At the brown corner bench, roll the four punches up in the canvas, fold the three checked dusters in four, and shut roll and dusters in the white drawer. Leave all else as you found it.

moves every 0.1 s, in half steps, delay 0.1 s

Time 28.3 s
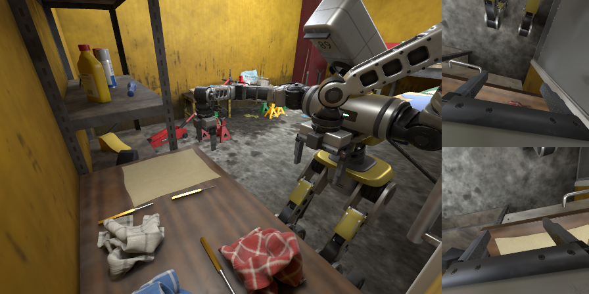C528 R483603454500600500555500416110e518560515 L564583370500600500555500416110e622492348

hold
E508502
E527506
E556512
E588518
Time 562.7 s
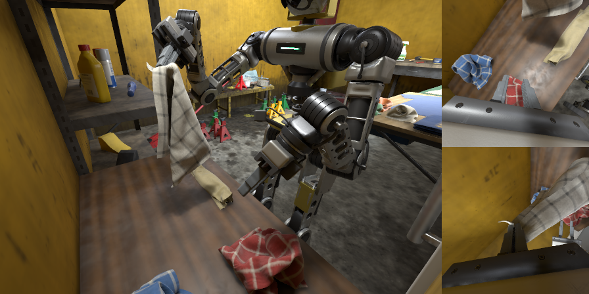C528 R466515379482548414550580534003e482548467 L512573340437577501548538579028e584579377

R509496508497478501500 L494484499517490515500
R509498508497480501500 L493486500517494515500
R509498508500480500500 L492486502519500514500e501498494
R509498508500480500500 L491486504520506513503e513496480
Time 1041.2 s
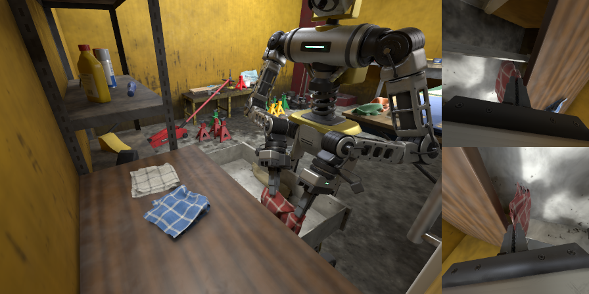C528 R540610378490579439574546548004e538573483 L553611357461589476425454452003e643575387

R535532524508500491500 L535532524506500490500e519500519
R533532523506500490500 L534532521506500490500
R531534522507500488500 L532534520507500488500
R530534520508500486500 L531534519508500486500
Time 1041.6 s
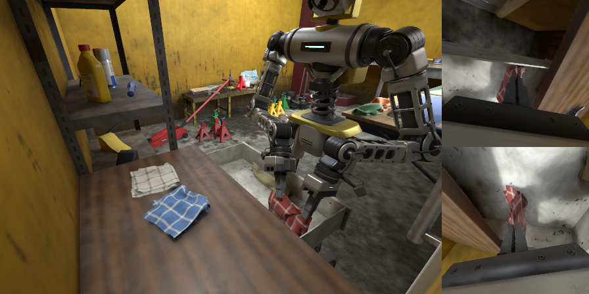C528 R548617383496582443577538551004e541575485 L560618362467592480422462450003e648575390

R528536519508500486500 L529534518508500486500
R525534517508500486500 L525534517508500486500
R523534516508500486500 L523534516508500486500
R522534514508500486500 L522534514508500486500
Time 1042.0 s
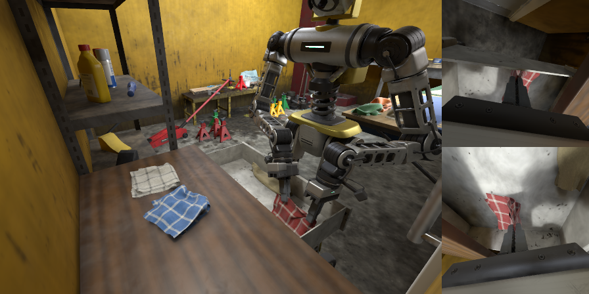C528 R554624387505586449581527553004e544576487 L567626366477596486419473448003e649575391

R520534513508500486500 L520534513508500486500
R516532512508500486500 L517534510509500485500
R514532511508500486500 L515532509508500486500
R514530508507500488500 L512528507507500488500
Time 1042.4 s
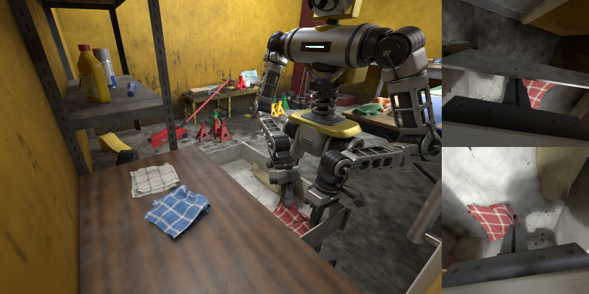C528 R559633390515588455583514554004e546577486 L571634369489599494416487447003e647575391

R510526506506500490500 L510526506505500489500
R506524506507500493500 L507524504504500490500
R504520505507500493500 L505520503504498493500e487506506
R503516502504500493500 L506516501504500493500
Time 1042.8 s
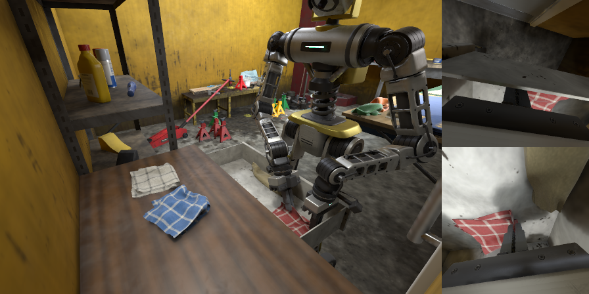C528 R561638391520589459584506554003e547576485 L573639371495600497416494446003e645576391

R502512501502500497500 L504512500503500495500
L503508499
hold
R498508503503500499500
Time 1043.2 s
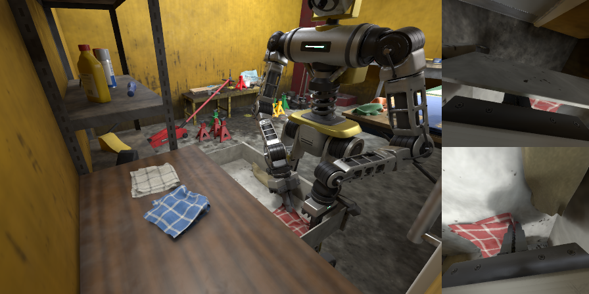C528 R561639391523588460584503554003e547576484 L574641371498600499416498446003e643577391

hold
hold
R498504503 L501502498
R498502503503500502509 L499500497500500500509
R496498502 L500496496
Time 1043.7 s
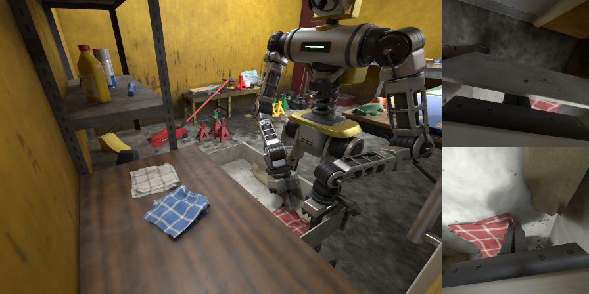C528 R561639391524589460584502554003e547576484 L574641371498600500416498446003e643577391

R496496502502502501512 L502494497498500499513
R499496502 L503496499
R504496500 L501496503
hold
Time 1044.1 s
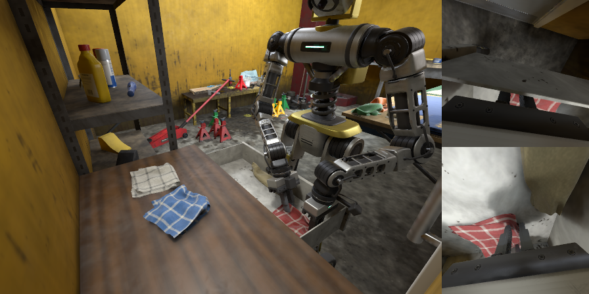C528 R561639392523589461584502554016e547576484 L574640371499600499416498446016e644577391

R500498500
hold
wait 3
R506496501 L505496503
R510490504 L507490507502500501500
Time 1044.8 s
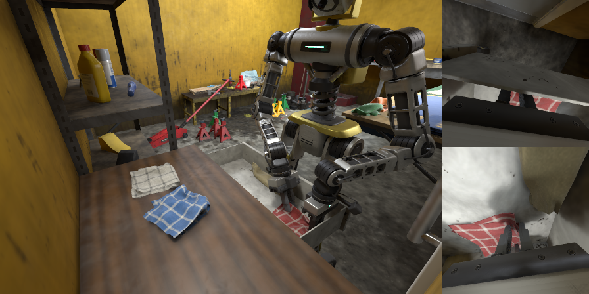C528 R561638392523589461584502554016e547576484 L574640371499600499416498446016e644576391

R510484504498498499500 L507486507
R508480502 L504480505
R503474502 L502474504499502502500
R499466502498500503500 L499466502498500503500
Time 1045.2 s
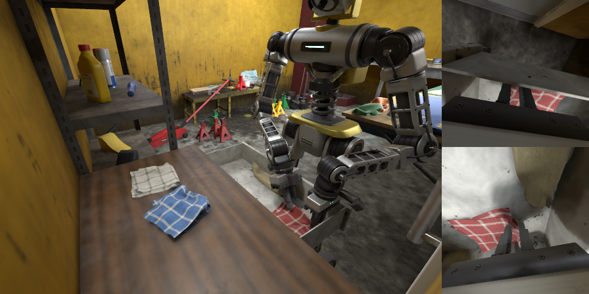C528 R563634392524589460584502554016e546577486 L575636372498600500416498446016e646576391

R496456502497500505500 L496456502497500505500
R496448502497500505500 L496448502497500505500
R495438501497500505500 L496440502497500505500e505498499
R493438503497500505500 L495438501497500505500e501498498
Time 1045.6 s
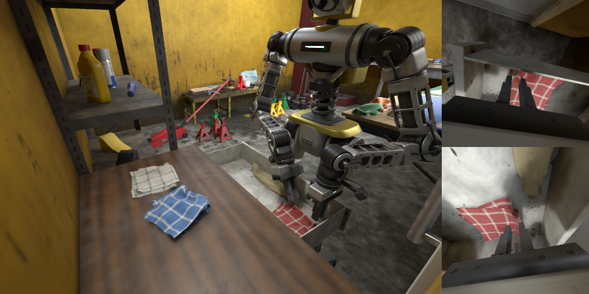C528 R562624393520588458584506554016e544577488 L575625372494600497416493447016e648575390

R496460502 L496460502
hold
R498500499
L500500500
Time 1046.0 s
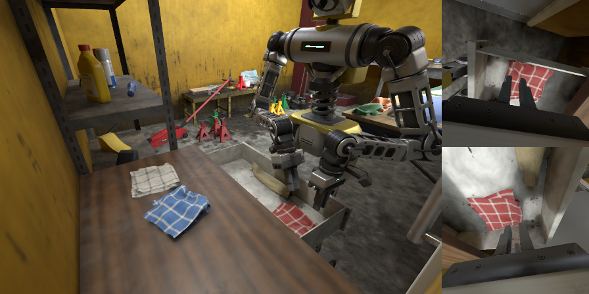C528 R562617393519588457584508554016e543576488 L574618373492600496416491447016e648574390

R500500500
hold
R492494502501500503500 L493496500499500502500
R477484507499502506500 L479486499497498505500
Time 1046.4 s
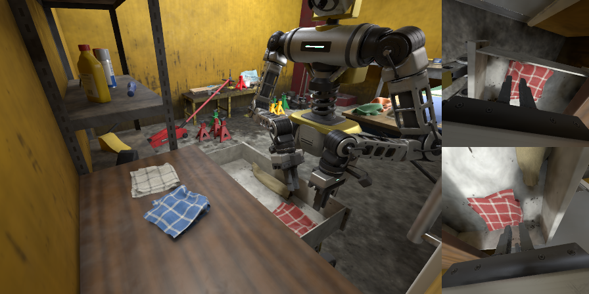C528 R561616393518589457584509554016e543576488 L574618373492600496416491447016e648575390

R454474514499504509497 L461472499495498509497
R435464519499504513500 L444462499493498512500
R423458519500504516500 L434458500492496514500
R418458520501504517500 L432458500493496515500
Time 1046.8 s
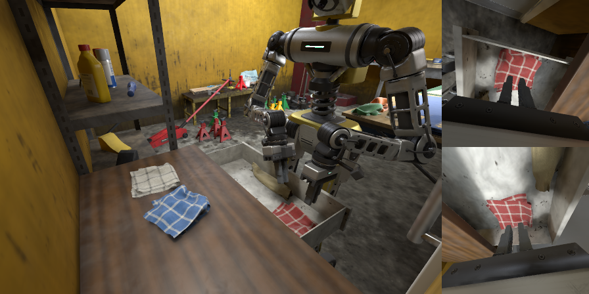C528 R548609397508589456584518551013e536574492 L562610373484598490418481446013e640577388

R418462520501504517496 L432460500493496515496
R419466518500506516500 L431464498492496514500e444510503
R418470515500506516500 L429468501492496514500
R418472515498504518500 L429472501491498515500
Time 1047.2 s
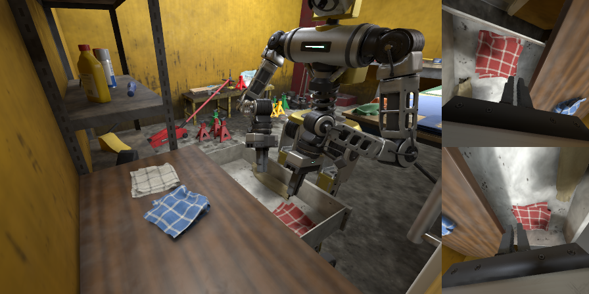C528 R532602401497590456583527549009e530572494 L549603373475596485422471445008e631578388

R417478513498504518500 L427478500491498515500
R416484512500506516500 L427484500492496514500
R416490512501506514503 L425488501492496514503
R417496513503504514503 L427492500495494511503
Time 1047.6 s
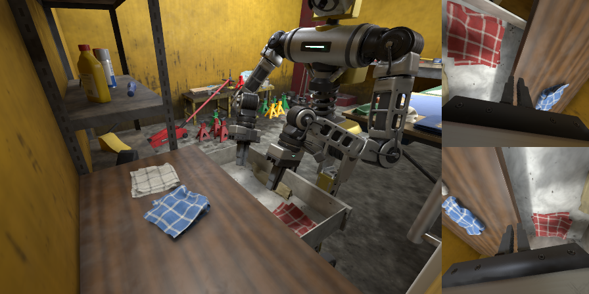C528 R511597404483588456581538545009e521567498 L531598373465591477428458445012e616578389

R416498512504502512503 L426496502498494508495
R417500510505502510495 L425500503499494506500
R415502509507504511500 L425500503500494504500
R415502509507504511500 L425500503500494504500
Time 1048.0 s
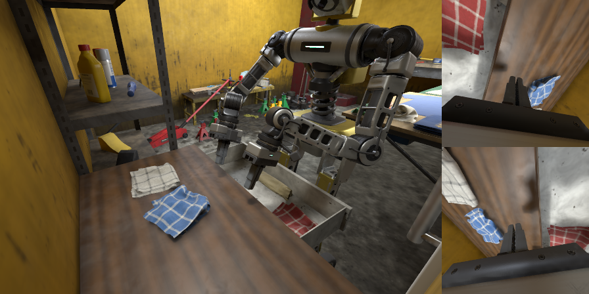C528 R492597406474588460578543545003e516562498 L515598373462589474432454442003e602576391

R413502508508504510495 L423500502500494504495
R414502506508504510500 L422502501500492504500
R414504503505502510500 L421504503500492504500
R414506503505502510500 L420504505500494504500
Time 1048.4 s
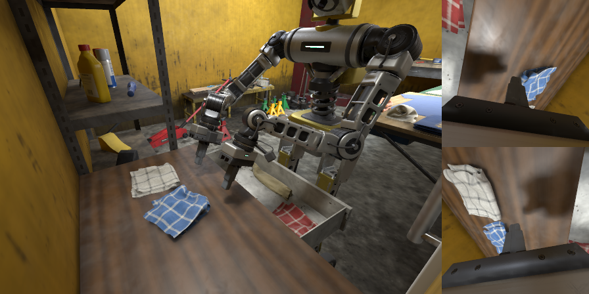C528 R473598407467588466576546546000e511557495 L497599374461588472437452439000e588570393

R412508502507504511500 L420506505500494504500
R410510501507504511500 L418508504500492504500
R422510501506502509500 L427508505500494504500
R441508501505502508500 L444506503501496503500
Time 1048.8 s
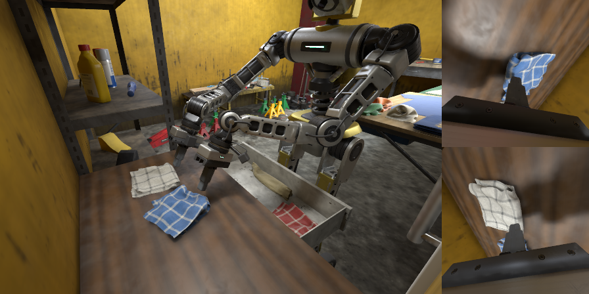C528 R454600408460587471573549547000e508551488 L480600375460587470441451436000e573560396

R463506499 L467504501
R484502500 L486502501499498502500
hold
hold
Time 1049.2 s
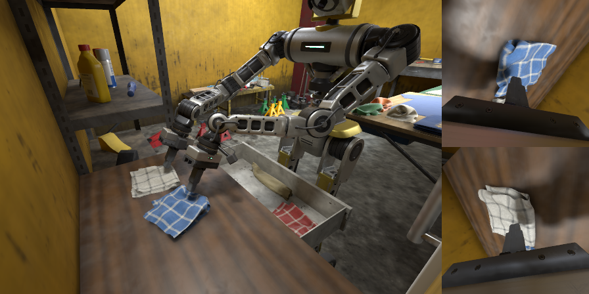C528 R449601408458586472573550547000e508550486 L475601375460586469443450435000e569556397

R502502501502500501500
hold
R501500498
R498506496 L497506498
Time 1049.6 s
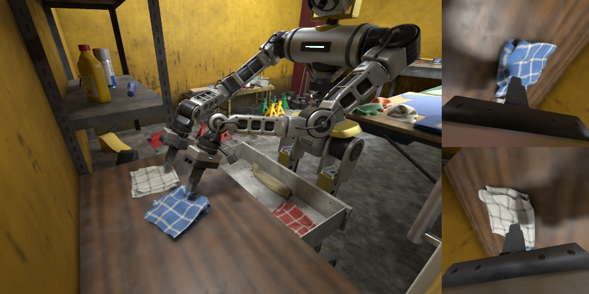C528 R449601408458586473572550547000e508550486 L475601375460586469443450435000e569556397

R493516493 L493516496
R491524492 L490522494
R490526494 L490526494
R489524491 L490524494
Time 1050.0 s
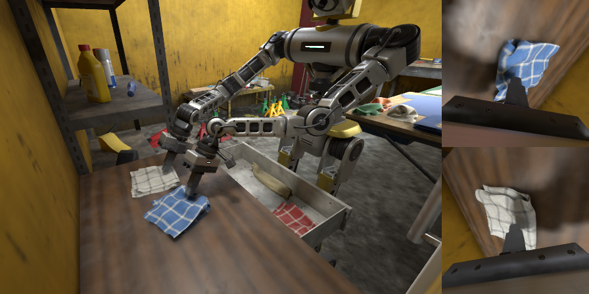C528 R448606406458587473572550547000e509549482 L473605374460586469443450435000e567554397

R489524491 L490524494
R493520493 L493520493
hold
hold
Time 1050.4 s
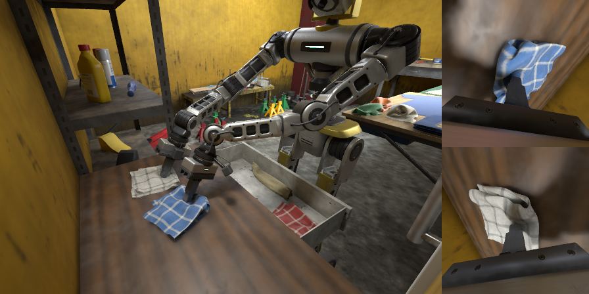C528 R446610405458587473572550547000e510548478 L472609372460586469443450435000e565551397

hold
hold
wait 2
L500502500
R500502500 L498504499
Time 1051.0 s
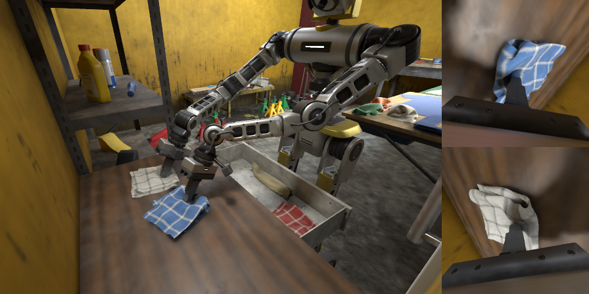C528 R446609405458586473572550547000e510548478 L472609373460586469443450435000e565551397

R498504499 L497504498
L497504498502500501500
L498506499
L498506499
